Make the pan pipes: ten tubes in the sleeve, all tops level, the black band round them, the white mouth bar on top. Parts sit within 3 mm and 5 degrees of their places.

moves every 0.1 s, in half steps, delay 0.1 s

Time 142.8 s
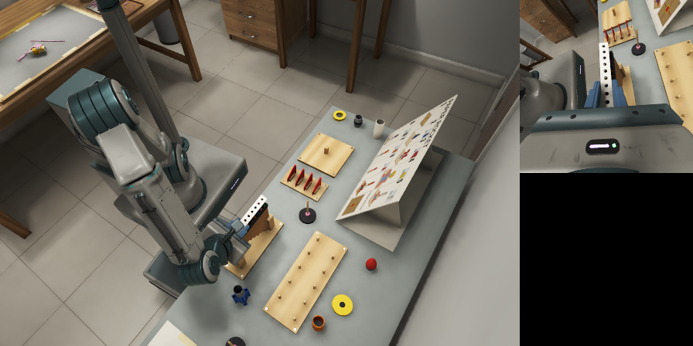C555 R467710356527564572577530444020e422602359

R501506504478500469500
R501506502483500476500
R500504500487500483500
hold
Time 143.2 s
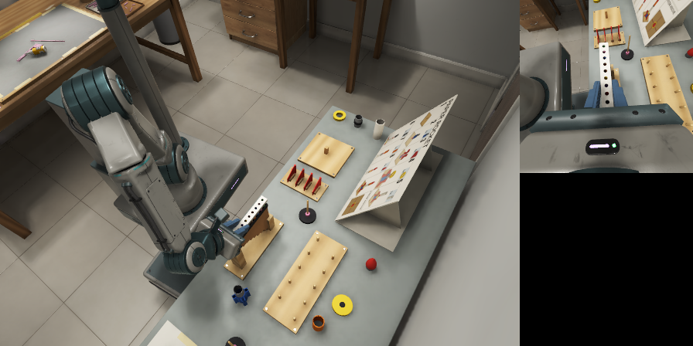C555 R467711356541567562581505441020e418600364

R500502500
R500502500500500500500
hold
hold
R500502500500500500515
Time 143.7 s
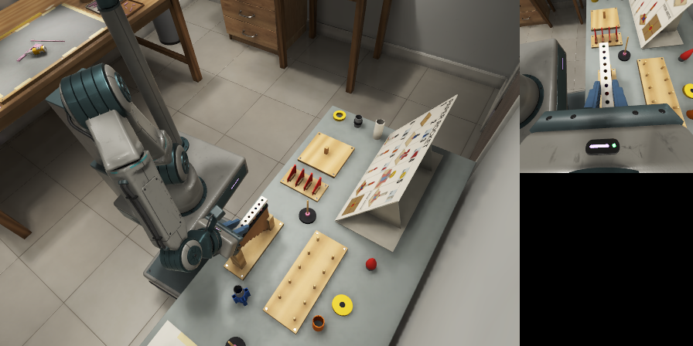C555 R467711356544567560581500441020e418600365

hold
hold
hold
R500496500
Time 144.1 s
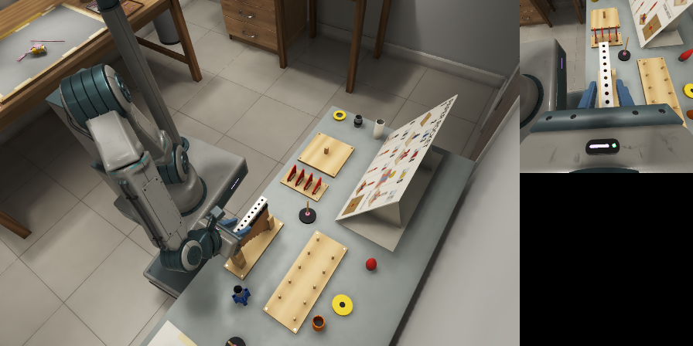C555 R467712356544567560581500441035e418600365

R494474493
R490450486500500500540
R480430475500500500540
R473420464500500500540
